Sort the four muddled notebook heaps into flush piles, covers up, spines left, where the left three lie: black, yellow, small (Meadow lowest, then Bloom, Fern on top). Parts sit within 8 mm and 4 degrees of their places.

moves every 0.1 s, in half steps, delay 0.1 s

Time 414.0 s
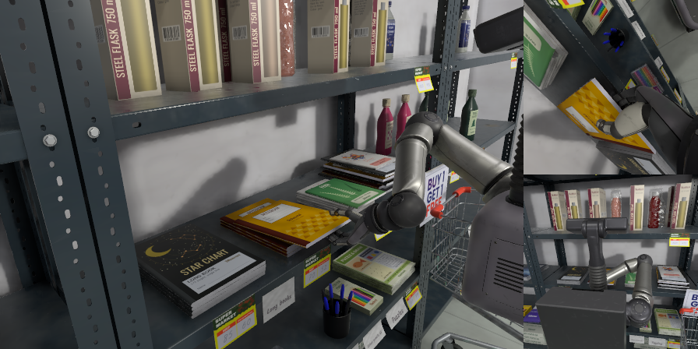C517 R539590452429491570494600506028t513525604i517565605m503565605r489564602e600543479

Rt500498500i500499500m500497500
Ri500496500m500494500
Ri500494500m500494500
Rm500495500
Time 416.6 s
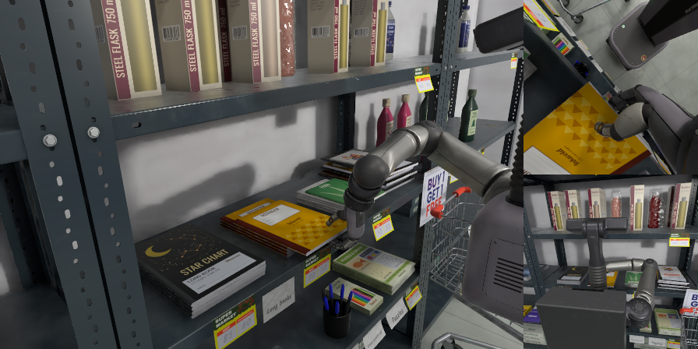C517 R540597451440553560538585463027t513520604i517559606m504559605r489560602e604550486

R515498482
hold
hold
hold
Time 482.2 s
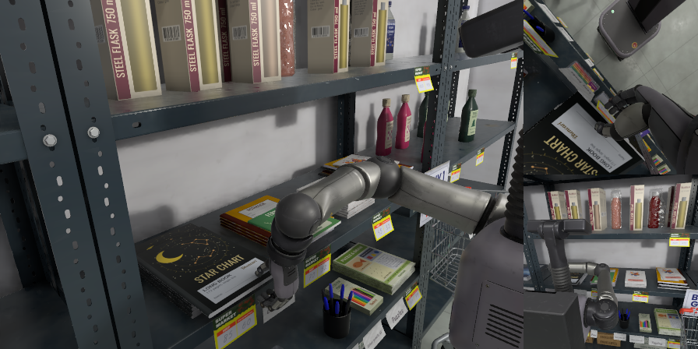C517 R497596400440553560538585462027t513520604i517559605m503559605r490559602e560558436

R488478457484470481500
R466472455478460473500
R446472473479460471500e480490450
R442480500486470480500e486488458
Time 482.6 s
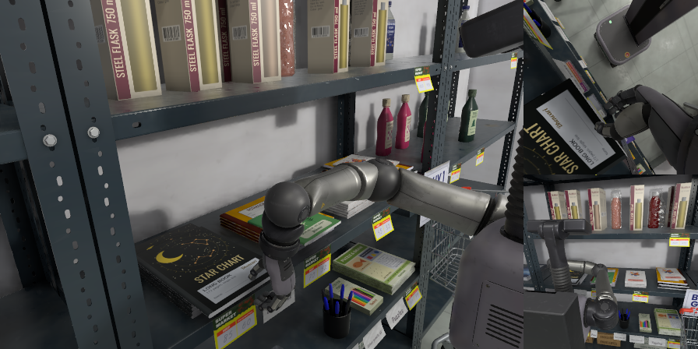C517 R494593394439565545553576463027t513520604i517559605m503559605r490559602e558558433

R450488520493484491500e492488471
R460496534e493498485
R461498541
R462500539
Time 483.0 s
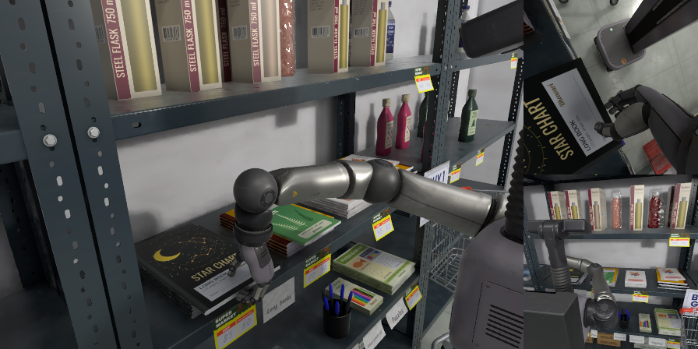C517 R486591396439571535562570465027t513520604i517560605m503559605r490559602e556557426

R465500536
R474500529i500499500
R482498521i500498501
hold
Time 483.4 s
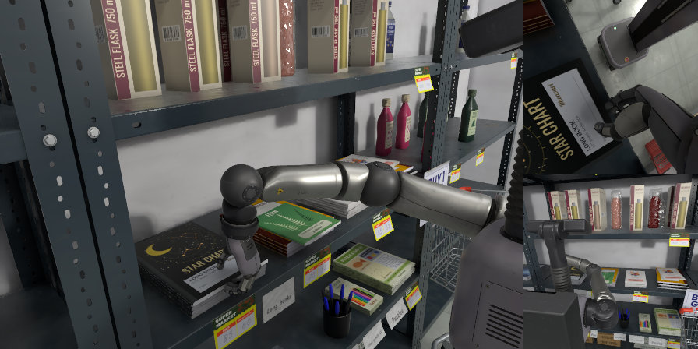C517 R479591403439571535562570465027t513520604i517560605m503559605r490559602e555557424

hold
R505494493
R513486488501502503500
R524464477512514519500
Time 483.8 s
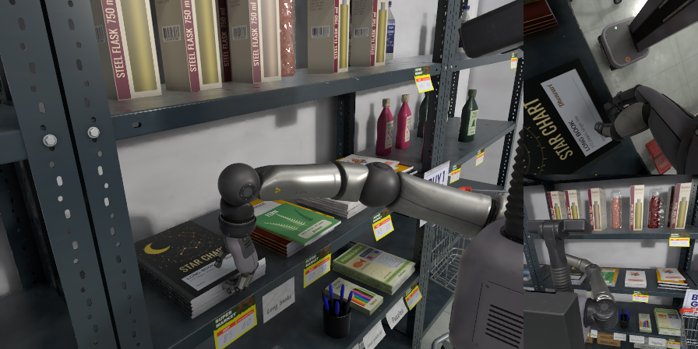C517 R479591403439571536561571465026t513520604i517559606m503559605r490559602e555557424

R529444468525526537500i500500499
R530432464538538553500i500501499
R527434467542540554500
R517454477532530540500i500501500
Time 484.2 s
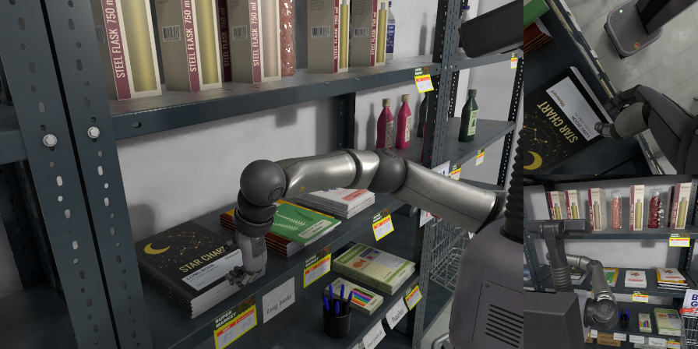C517 R483581399433550555539587469026t513520604i517558605m503559605r490559602e557551425

hold
R503492497
hold
hold
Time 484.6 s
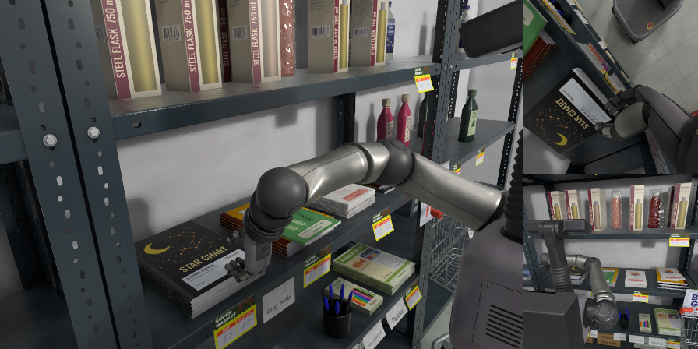C517 R485576398434534566525594476027t513520604i517559605m503559605r490559602e559545422

Re499508504
Re490528509
Re481550510
Re476566508
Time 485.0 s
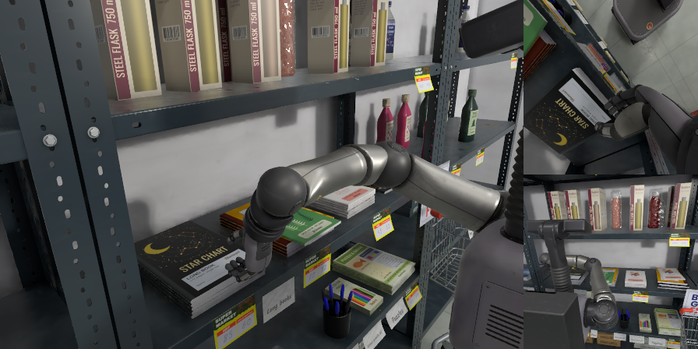C517 R485576397434535566525594476027t513520604i517559605m503559605r490559602e558547422

Re475572504
Re475572497
Re479568492
hold
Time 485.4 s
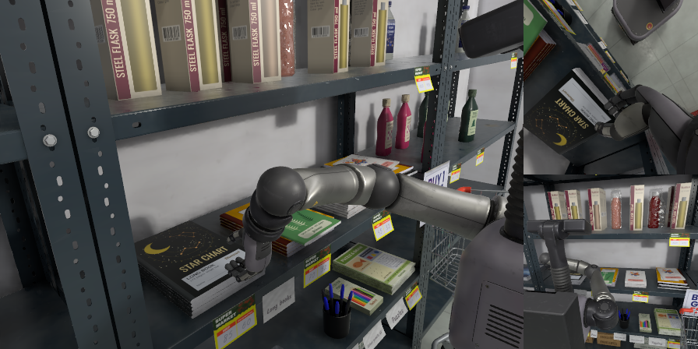C517 R485576397434535566525594475027t513520604i517559605m503559605r490559602e554558423

hold
hold
hold
hold
B502493500
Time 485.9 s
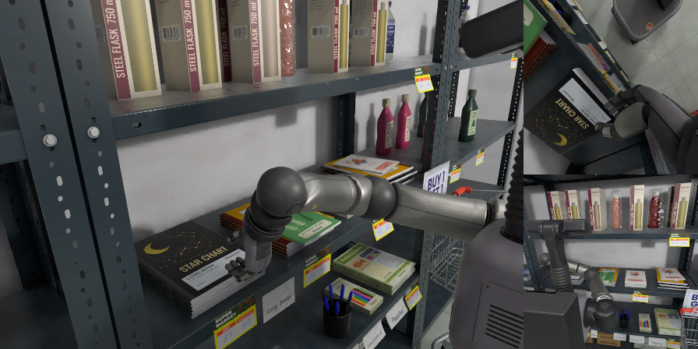C517 R485576398434535566525594476027t513520604i517559605m503559605r490559602e553564422

B507481500
R503498503499500502500 B512466500
R505498510 B516454500
B519447501
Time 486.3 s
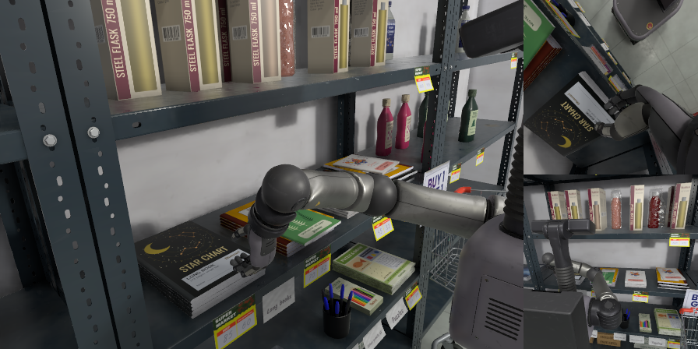C517 R488576403434534566525594476027t513520604i517559605m503559605r490559602e556564429

B519447501
B517453500
B513464500
B508478500
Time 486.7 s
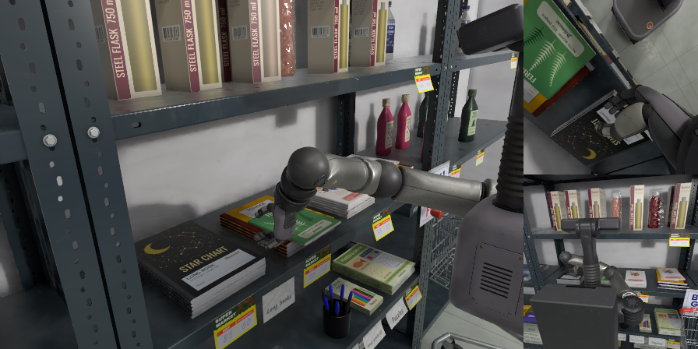C517 R498576426433535566524594475027t513520604i517559605m503559605r490559602e566564450

hold
hold
hold
hold
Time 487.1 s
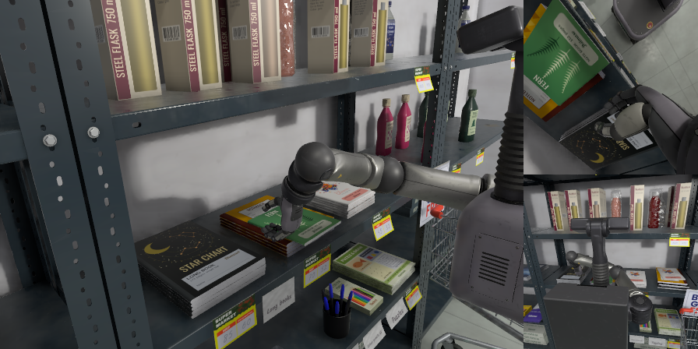C517 R500576430433534566524594476027t513520604i517559605m503559605r490559602e568564455

hold
hold
hold
R512500530507492494500e513488533
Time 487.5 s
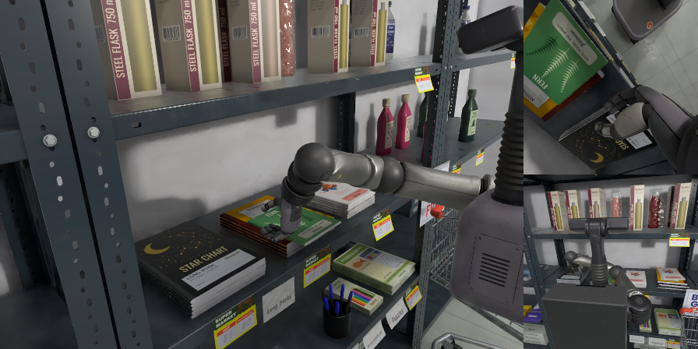C517 R500576430433534566524594476027t513520604i517559605m503559605r490559602e568564455

R525502565511484489500e530476567
R538502604517474483500e555456599
R547504626521470478500e576444610
R555504644526464476500e600432614
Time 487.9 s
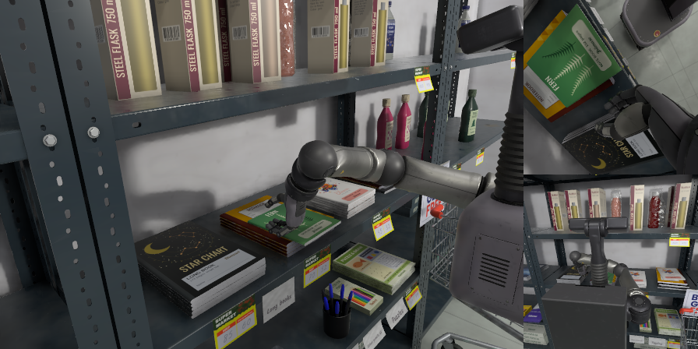C517 R503577439430534563531594483027t513520604i517559605m503559605r490559602e573560464

R560504655529462474500e611448610
R563504667531458473500
R565506674534458472500
R566506678538456474500
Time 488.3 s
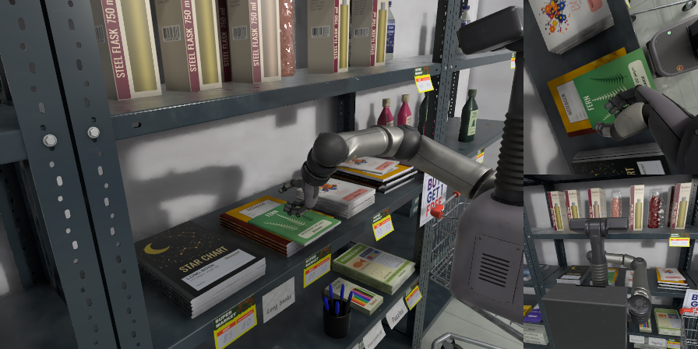C517 R513578464422536552545589507027t513520604i517559605m503559605r490559602e591551484

R566506676537456475500
R565504674538456478500
R565504669536456477500
R563504669537454475500e627532537
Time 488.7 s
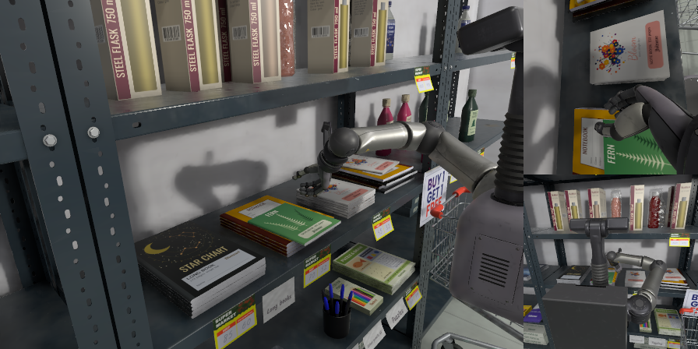C517 R524579495416538538552577538027t513520604i517559605m503559605r490559602e614553498

R561504672538454474500e614536526
R564502682537450469500e603534515
R568500690539446465500e587530507
R569498697540442462500
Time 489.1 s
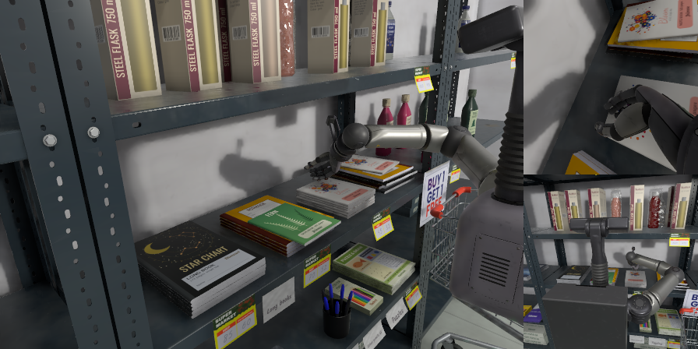C517 R534580520413543525548561563027t513520604i517559605m503559605r490559602e634559502

R569500697541440460500
R567498692541440460500
R563500680538440461500
R554498659534446466500
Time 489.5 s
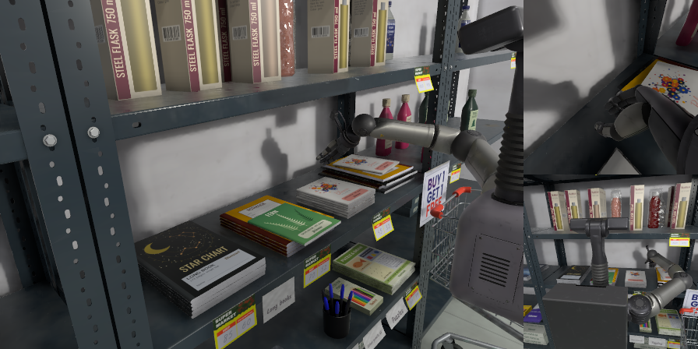C517 R546581553420559507533534588027t513520604i517559605m503559605r490559602e643562503

R543500636530452471500
R530500601523464479500
R520504567516474485500
R509502533
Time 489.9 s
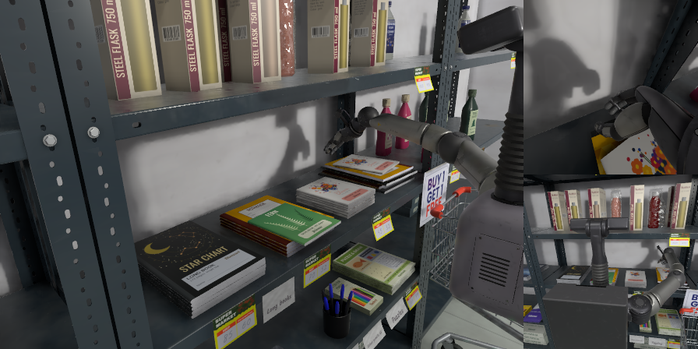C517 R557582583434575496506510599027t513520604i517559605m503559605r490559602e632563503

hold
R498498499501498498500
hold
hold
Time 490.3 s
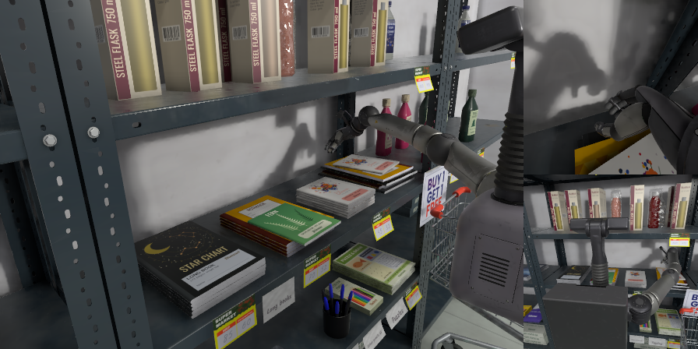C517 R559583587437577495500507600027t513520604i517559605m503559605r490559602e626564503

hold
R501496498
hold
R501502498
R500514496
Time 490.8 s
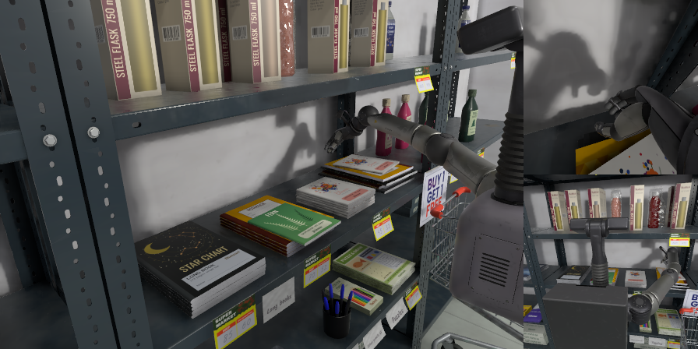C517 R559583587437578494500507600027t513520604i517559605m503559605r490559602e625564503

R501526496
R501532496
R506526489502500501500
R520514475
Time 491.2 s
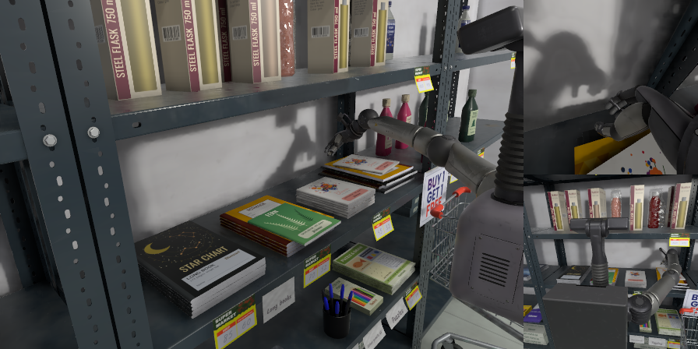C517 R559586587437578494500507600027t513520604i517559605m503559605r490559602e627565503

R531504463
R541498453
R534498459
R521498474
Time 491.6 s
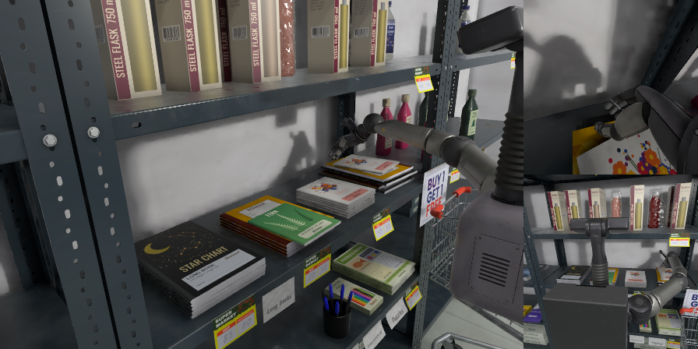C517 R562588583437578495500506600027t513520604i517559605m503559605r490559602e639566504

R507494488r500499500
R499486497
R501482498
R508484490499500502500
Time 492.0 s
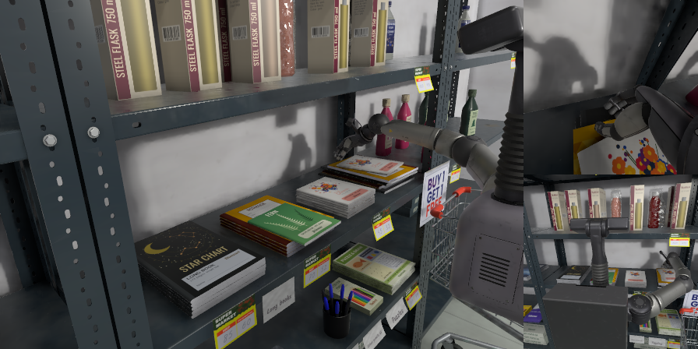C517 R565588579437578495500506600027t513520604i517559605m503559605r490560602e644566503

R523492479
R539496463499500504500
R555498450500500504500
R567498440500500506500
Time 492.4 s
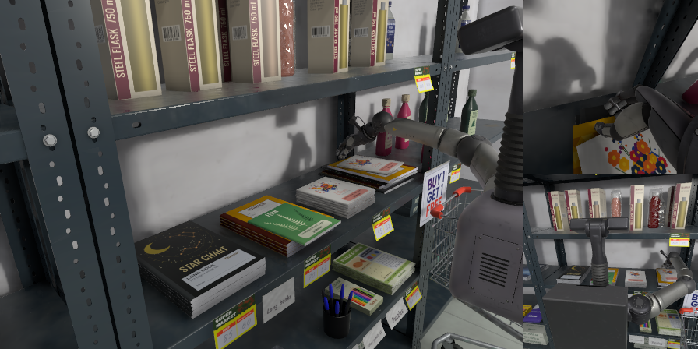C517 R569586577436577495500507600027t513520604i517559605m503559605r490559602e649566502

R574500434500500506500
R575500432497500507500
R571500435498500506500
R566498439498498506500
